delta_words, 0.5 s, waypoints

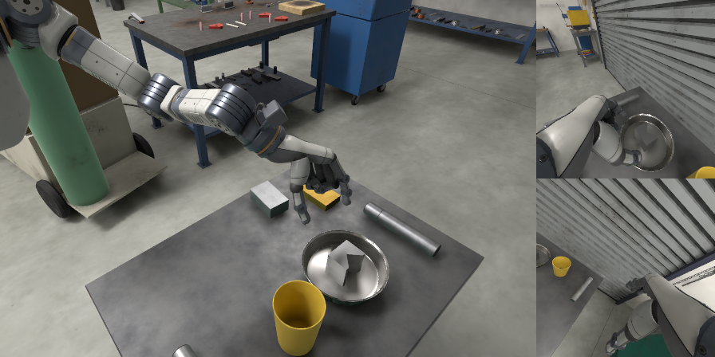R -257 143 205, 0 100 0, 66 0 -75, 96, tips 15 -12 123, 21 106 124, 4 106 125, -13 107 122, -28 104 102. L 93 394 402, 28 83 -48, -87 1 -50, 47, tips 15 -5 125, 15 -89 126, 6 -44 75, -10 -40 66, -22 -40 59. Camera 529, -1 64 77, 100 1 0

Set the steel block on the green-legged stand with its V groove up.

R right 0 tipaway 0 L right 38 down 35 near 40 tipnear 4 ccw 11 tipright 3t500500500i500500500m500500500r500500500l500500500
